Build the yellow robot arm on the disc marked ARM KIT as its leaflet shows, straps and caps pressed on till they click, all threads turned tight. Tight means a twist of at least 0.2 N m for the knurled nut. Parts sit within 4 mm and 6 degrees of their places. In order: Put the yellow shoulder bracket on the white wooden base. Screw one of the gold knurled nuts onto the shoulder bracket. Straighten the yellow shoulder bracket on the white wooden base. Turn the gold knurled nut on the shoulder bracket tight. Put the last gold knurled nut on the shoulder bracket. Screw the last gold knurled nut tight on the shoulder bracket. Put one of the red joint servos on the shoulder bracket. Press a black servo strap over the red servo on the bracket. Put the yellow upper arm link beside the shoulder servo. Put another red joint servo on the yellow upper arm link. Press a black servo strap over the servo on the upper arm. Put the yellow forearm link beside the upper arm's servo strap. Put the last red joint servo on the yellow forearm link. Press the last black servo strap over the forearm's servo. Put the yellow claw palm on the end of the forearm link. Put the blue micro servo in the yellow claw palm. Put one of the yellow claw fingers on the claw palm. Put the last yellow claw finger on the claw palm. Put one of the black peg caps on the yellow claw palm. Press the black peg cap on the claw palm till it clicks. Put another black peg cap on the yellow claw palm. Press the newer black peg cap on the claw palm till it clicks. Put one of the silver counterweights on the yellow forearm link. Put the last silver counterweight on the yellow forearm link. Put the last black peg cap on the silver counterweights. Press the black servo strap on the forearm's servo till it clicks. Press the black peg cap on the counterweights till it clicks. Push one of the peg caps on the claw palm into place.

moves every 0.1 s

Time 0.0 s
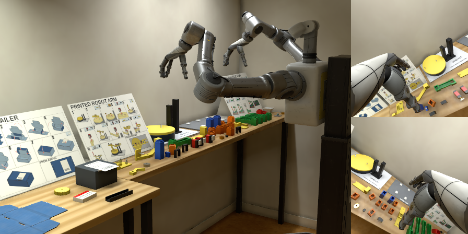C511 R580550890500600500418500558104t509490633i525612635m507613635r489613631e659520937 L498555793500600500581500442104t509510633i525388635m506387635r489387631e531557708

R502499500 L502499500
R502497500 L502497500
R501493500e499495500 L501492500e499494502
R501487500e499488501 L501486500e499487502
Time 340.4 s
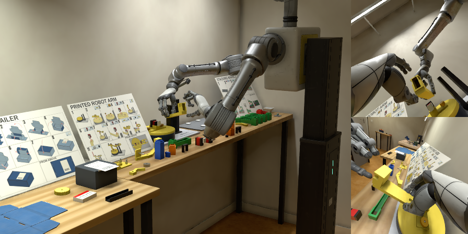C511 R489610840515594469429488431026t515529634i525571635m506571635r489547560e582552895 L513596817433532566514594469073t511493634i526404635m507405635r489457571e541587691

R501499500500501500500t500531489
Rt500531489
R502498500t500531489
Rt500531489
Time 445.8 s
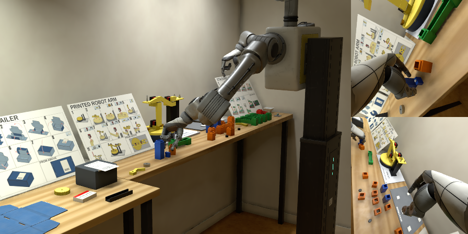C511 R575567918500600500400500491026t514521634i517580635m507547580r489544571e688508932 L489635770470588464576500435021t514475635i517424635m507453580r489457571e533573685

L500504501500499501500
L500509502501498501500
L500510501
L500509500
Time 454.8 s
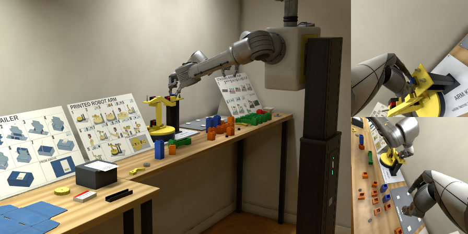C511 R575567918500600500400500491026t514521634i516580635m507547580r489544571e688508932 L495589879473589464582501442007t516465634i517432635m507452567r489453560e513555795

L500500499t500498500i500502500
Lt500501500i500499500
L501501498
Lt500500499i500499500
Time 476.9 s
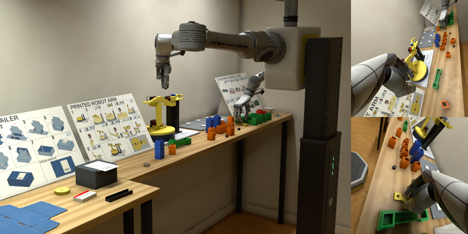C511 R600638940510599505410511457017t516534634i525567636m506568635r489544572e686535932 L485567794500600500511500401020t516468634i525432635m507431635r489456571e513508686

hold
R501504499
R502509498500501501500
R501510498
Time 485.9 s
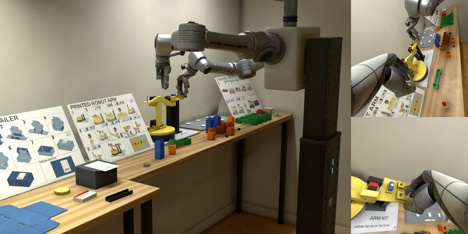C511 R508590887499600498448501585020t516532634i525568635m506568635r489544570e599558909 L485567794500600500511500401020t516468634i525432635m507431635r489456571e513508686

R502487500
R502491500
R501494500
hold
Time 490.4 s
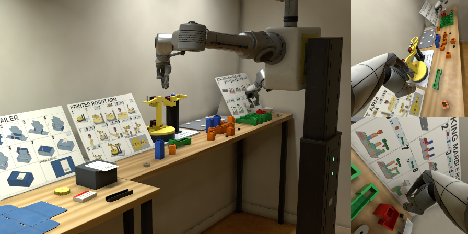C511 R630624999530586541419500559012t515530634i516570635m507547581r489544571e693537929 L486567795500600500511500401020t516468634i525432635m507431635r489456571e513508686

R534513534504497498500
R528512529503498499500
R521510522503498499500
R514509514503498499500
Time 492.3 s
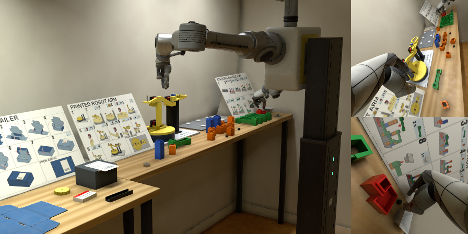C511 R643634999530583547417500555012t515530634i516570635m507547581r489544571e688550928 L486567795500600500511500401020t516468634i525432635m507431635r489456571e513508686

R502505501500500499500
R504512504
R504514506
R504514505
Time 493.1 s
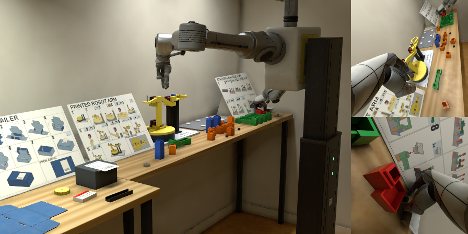C511 R646643999531583546417500555012t515530634i516570635m507547581r489544571e680558927 L486567795500600500511500401020t516468634i525432635m507431635r489456571e513508686

R501501499t501506500i500495500
R501501499
Rt501505500i501494500
Rt501505500i501494500
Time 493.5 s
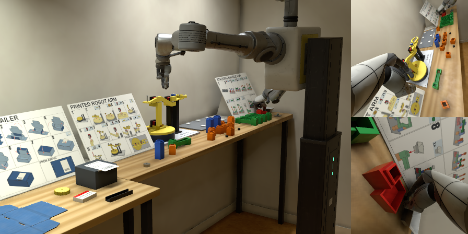C511 R646644999531583547417500555005t516536635i516567636m507547581r489544571e679559927 L486567794500600500511500401020t516468634i525432635m507431635r489456571e513508686

Rt500501500i500497500
Rt500506498i501492497m500500499r500500499
Rt501513495i502486494m500500496r500500497
Rt502518493i503482493
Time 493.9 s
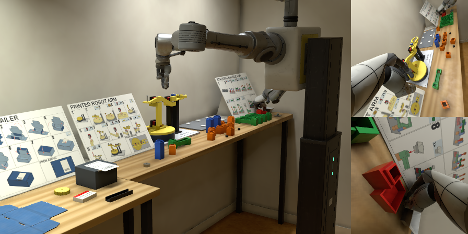C511 R646644999531583547417500555003t516537634i517564635m507548579r489544570e679559927 L486567795500600500511500401020t516468634i525432635m507431635r489456571e513508686

Rt502517494i503484494m500500497r500500497
Rt502517494m500500497r500500497
R500499497t502516494i503484494m500500497r500500497
R499493495t502516494m500500497r500500497
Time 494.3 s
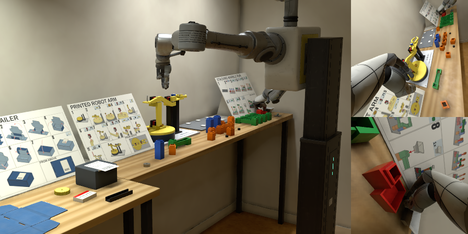C511 R646644999531583547417500555002t517538634i517564635m507548575r489544566e680559927 L486567795500600500511500401020t516468634i525432635m507431635r489456571e513508686

R496483492t501516494m500500497r500501497
R493470488t501515495i502485495m500500497r500501497
R487463482t501513496i502487496m500500497r500501497
R475466471500499500500t501515496i502485495m500500497r500501498e518465504
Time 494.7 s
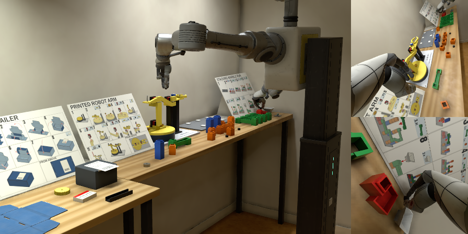C511 R642633999531583547417500555002t517538634i517565635m507548571r489545562e689549928 L486567795500600500511500401020t516468634i525432635m507431635r489456571e513508686

R463473462t501516495i502483494m500500497
R457479456499498500500t501516495m500501498r500502499
R456481455t502517494
R456482455499498501500t502517494
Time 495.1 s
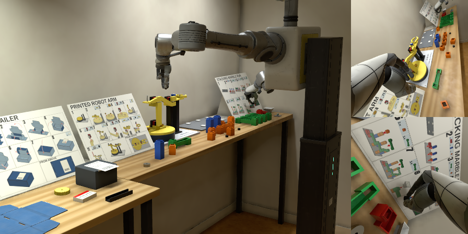C511 R624623999530583548415500553002t516538634i517564635m507549568r489547560e693539929 L486567795500600500511500401020t516468634i525432635m507431635r489456571e513508686

R455482454500498501500t502516494
R455482454500498500500t502516494
R455482455499498500500t502516495e484499506
R455482455499498500500t502516495e480501507
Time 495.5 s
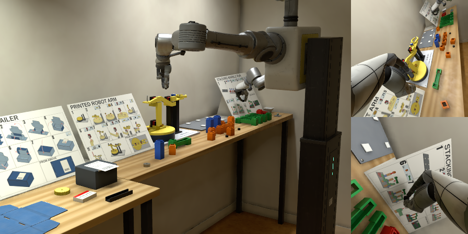C511 R605616994528583549414499551002t517538634i517564635m507549568r489547560e690538930 L486567795500600500511500401020t516468634i525432635m507431635r489456571e513508686

R455482455499498500500t502516495e478506506
R455482454499498500500t502516494e473510506
R455482455500498500500t502516494e468511506
R455484455500498500500t502516494
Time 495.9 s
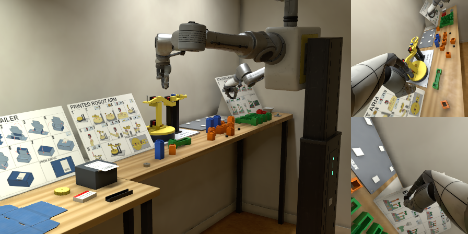C511 R585608975526583549412499548002t517538634i517564635m507549568r489547560e680541933 L486567795500600500511500401020t516468634i525432635m507431635r489456571e513508686

R455484455500498500500t502516495
R455484455500498500500t502516495
R455484454499498500500t502516495
R456484455t501514496i502486495e450514498
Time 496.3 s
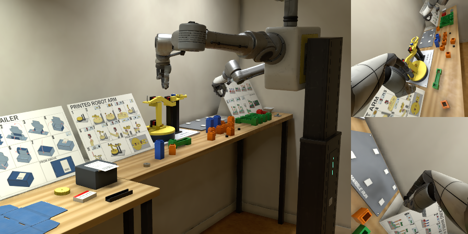C511 R565602955525583550411499545002t516538634i517564635m507549568r489547560e663548934 L485567795500600500511500401020t516468634i525432635m507431635r489456571e513508686

R456484455500498500500t502515495i503484494e447510496
R455484455t502516494i503483494e445509493
R456485455500498500500t502517494e444510489
R456485455500498500500t502516494e444507486
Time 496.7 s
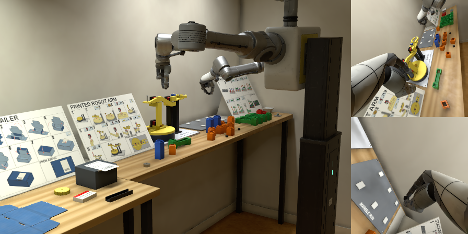C511 R545595936523583550410499543002t517538634i517564635m507549568r489547560e640552931 L485567794500600500511500401020t516468634i525432635m507431635r489456571e513508686

R456484455500498500500t501514496i502486495e443504483
R456483456500498500500t501508498i501491497m500500499e444501480
R457484456500497500500t501507498i501492498e446500477
R457484455i501493498m500499500r500499500e447497474
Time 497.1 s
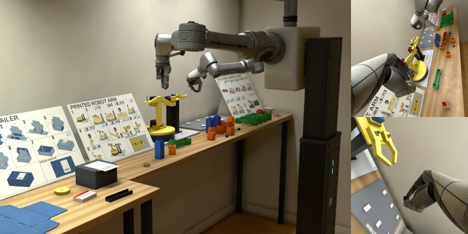C511 R525589917522583551408500540003t516537634i517565636m507549567r489547560e616553923 L485567794500600500511500401020t516468634i525432635m507431635r489456571e513508686

R457485455500498501500e448495471
R458486457500498501500t501507498m500500501e451494468
R461488460500498501500t501508498i501491497e457493468
R466490465500498501500t501510497i502489497e464492470
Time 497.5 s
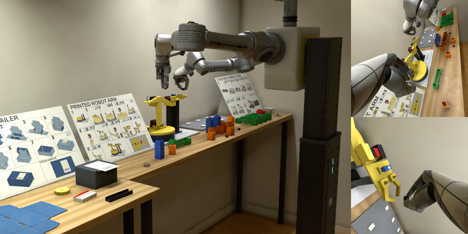C511 R506583898521583552408500538003t516537634i517565636m507548568r489546560e594550909 L485567794500600500511500401020t516468634i525432635m507431635r489456571e513508686

R473494471500498501500t501512496i502488496e471493474
R480499479t501514495i502486495m500500499
R486503485t502515495i503485494
R493506492t502517495i503483494
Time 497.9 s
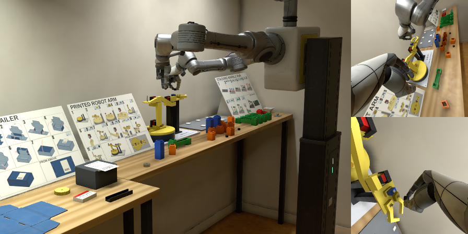C511 R496583888520583552407499537002t516538634i517564635m507549568r489546560e584549900 L485567794500600500511500401020t516468634i525432635m507431635r489456571e513508686

R498507497500499501500t501511496i501489496r500501500
R501506500t501507498i500493498
R502504500m500500501
R502503500r500499500
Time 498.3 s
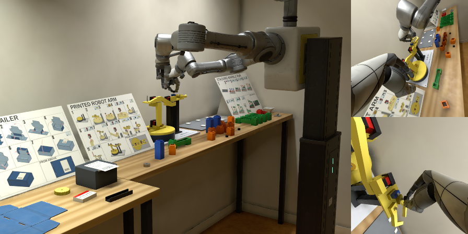C511 R495585887519583552407499536003t516537634i517565635m507548568r489547560e584550899 L485567794500600500511500401020t516468634i525432635m507431635r489456571e513508686

hold
hold
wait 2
R502499501
R503500502
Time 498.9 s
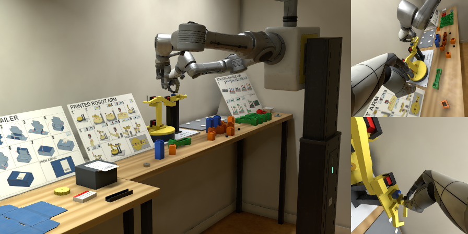C511 R495586887519583552407499536003t516537634i517565636m507548568r489546560e584550899 L485567794500600500511500401020t516468634i525432635m507431635r489456571e513508686

R503500502
hold
hold
hold
R502499501501500500500
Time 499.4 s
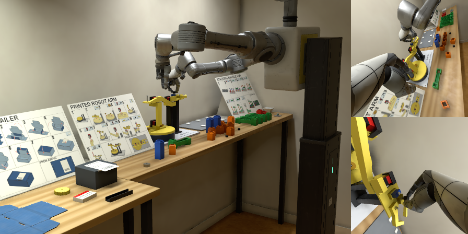C511 R495586888519583552407499536003t516537634i517565636m507548568r489546560e585551899 L485567794500600500511500401020t516468634i525432635m507431635r489456571e513508686

R503500502502500500500
R502501502
R502502501
R502503500
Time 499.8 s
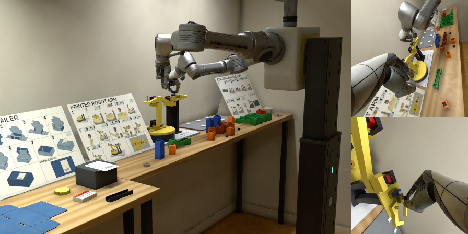C511 R496587888519582554407498536003t516537634i517565636m507548568r489546560e585551899 L485567794500600500511500401020t516468634i525432635m507431635r489456571e513508686

R502503500
R501504500t501508498i501491498r500500501
R501504500t502510497i502490497
R502503500t502512497i502488496r500501500
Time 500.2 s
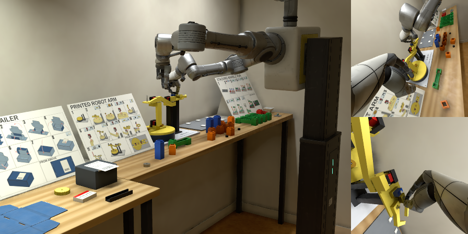C511 R496589888519582554407498536003t516538634i517565636m507548568r489546561e585552899 L485567794500600500511500401020t516468634i525432635m507431635r489456571e513508686

Rt501509497i501490496
R502500500t502511497i502488496m500500499
Rt501513496i502486496
Rt502515495i503484494
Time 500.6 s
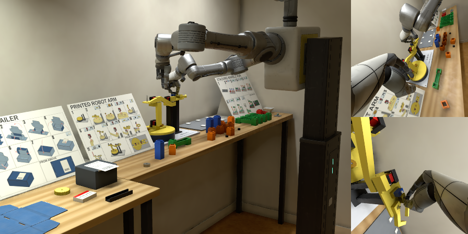C511 R496589888519582554407498536002t517538634i517565636m507548568r489547561e585552899 L485567794500600500511500401020t516468634i525432635m507431635r489456571e513508686

R501499500t502516495i503483494
R501497500501500500500t502516495
R501497499504500497500t502516495
R501498498509500494500t502512496i502488496
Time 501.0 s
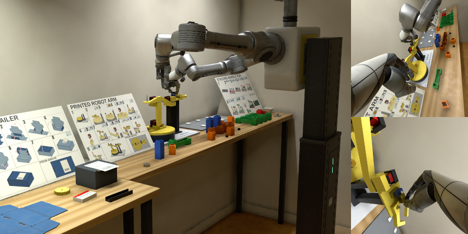C511 R496588888521580556407499536002t517538634i517564635m507548567r489547561e584551898 L485567794500600500511500401020t516468634i525432635m507431635r489456571e513508686

R500500497511500492500t501506498i501493498
R500500496511500492500m500500501
R500499498508500494500t501507498
Rr500499500
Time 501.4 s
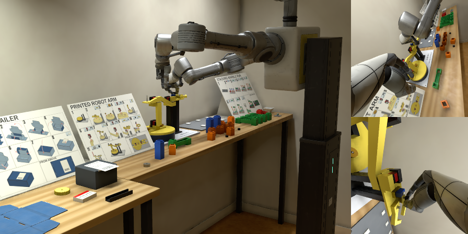C511 R495588887529568567407504536003t516537634i517564636m507548568r489547561e579549892 L485567794500600500511500401020t516468634i525432635m507431635r489456571e513508686

hold
hold
hold
R502499499502500504500
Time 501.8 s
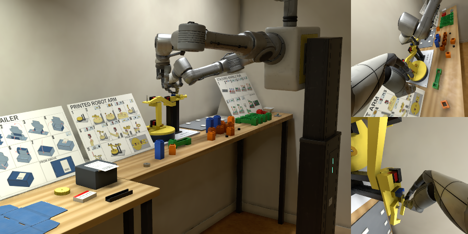C511 R495588888529568567407504536003t516537634i517564636m507548568r489546561e579549892 L485567794500600500511500401020t516468634i525432635m507431635r489456571e513508686

R503498499504500509500
R504499500504499507500
R503501501502500503500t502508498
R502503501
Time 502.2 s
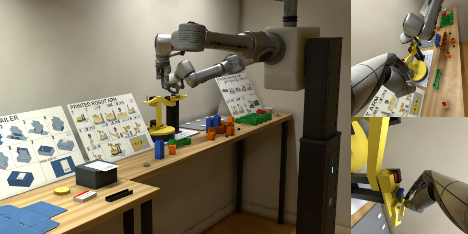C511 R496588887523567570407494536003t516537634i517564636m507548568r489546561e580551893 L485567794500600500511500401020t516468634i525432635m507431635r489456571e513508686

R501504501e498499498
R501504500
R502503500
hold
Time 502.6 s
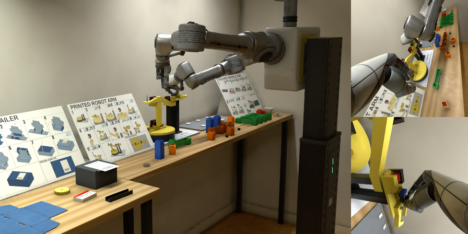C511 R495590887523567570407494536003t516538634i517564636m507548568r489546561e580551893 L485567794500600500511500401020t516468634i525432635m507431635r489456571e513508686

R502500501
Rt502509497i501491497
Rt502511497i501489496
Rt502512497i502487496
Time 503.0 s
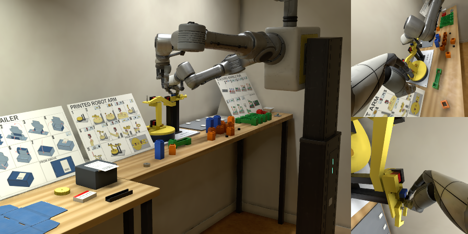C511 R495590887523567570407494536002t517538634i517564635m507548568r489546561e580551893 L485567794500600500511500401020t516468634i525432635m507431635r489456571e513508686

Rt502506498i501493498m499500499r500501500
Rt502507498i501492498m499500500
hold
Rt501503499i501497499
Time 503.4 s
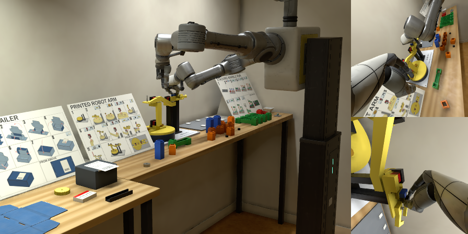C511 R495590887523567570407494536002t516538634i517565636m507548568r489547561e580551893 L485567794500600500511500401020t516468634i525432635m507431635r489456571e513508686

Rt500500501i500500499m501500500r500499500
Rt500499500i500501500
hold
Rt500499499i500501500
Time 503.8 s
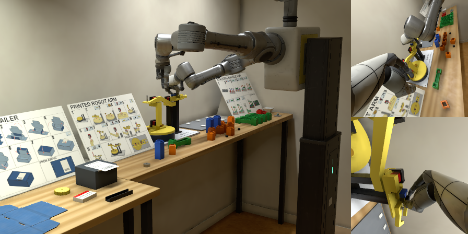C511 R495590887523567570407495536005t516536634i517566636m508548568r489546561e580551893 L485567794500600500511500401020t516468634i525432635m507431635r489456571e513508686

Rt500498500i500502500
Rt499494500i499505500m500500502r500499502
Ri499503500m499499505r500499506
Rm499499504r500498507
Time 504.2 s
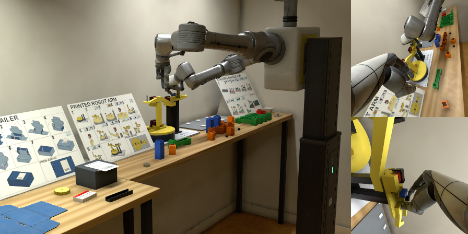C511 R496590887523567570407495536011t515531634i516570636m507548570r489545563e580551893 L485567794500600500511500401020t516468634i525432635m507431635r489456571e513508686

R501498500t500499500m499499507r500499506
R501492500m500500505r500499504
R502485500499500500500m500501504r500500503
R503480501494500502500m500500502
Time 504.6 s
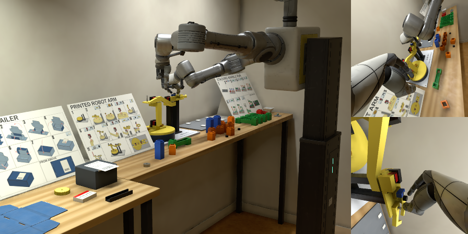C511 R495587887523568570407495536012t515530634i516571636m507547577r489544570e580550894 L485567794500600500511500401020t516468634i525432635m507431635r489456571e513508686

R505478501487501505500m500500502r500500501
R507482502479502507500m500500502
R508488503473502509500m500500502e520507521
R509493503471502510500e523511521
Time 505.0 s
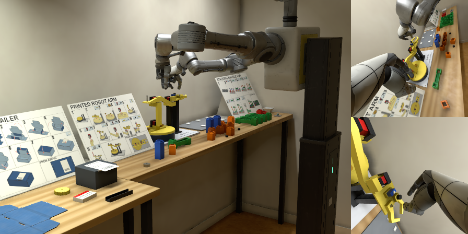C511 R497581887516587547408496539012t515530634i516571636m507547579r489544571e586550901 L485567794500600500511500401020t516468634i525432635m507431635r489456571e513508686

R509495503472502510500
R507498502476502508500
R506499502481501507500
R505500502485501506500
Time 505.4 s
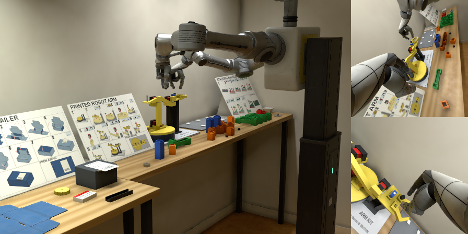C511 R499580886505599513409499542012t515530634i516571636m507547580r489544571e596557908 L485567794500600500511500401020t516468634i525432635m507431635r489456571e513508685

R504501501489501505500
R504503501493501503500
R503505501496500501500
R502505500498500501500
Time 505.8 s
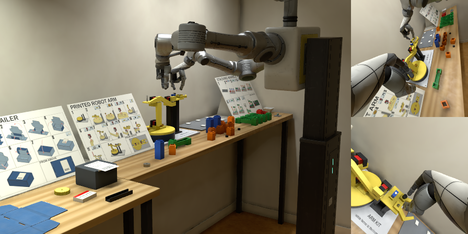C511 R500582886500600501410500543012t515530634i516571636m507547580r489544571e600561909 L485567794500600500511500401020t516468634i525432635m507431635r489456571e513508685

R502505500
R502503500
R501501500
hold
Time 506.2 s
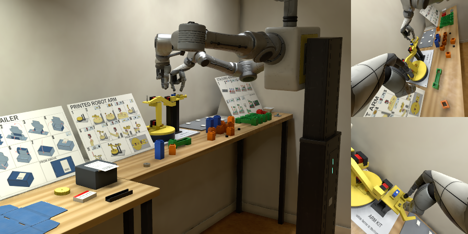C511 R500584886500600500410500543012t515530634i516571636m507547580r489544571e601562909 L485567794500600500511500401020t516468634i525432635m507431635r489456571e513508685

hold
R502501500
R503503500
R503504500
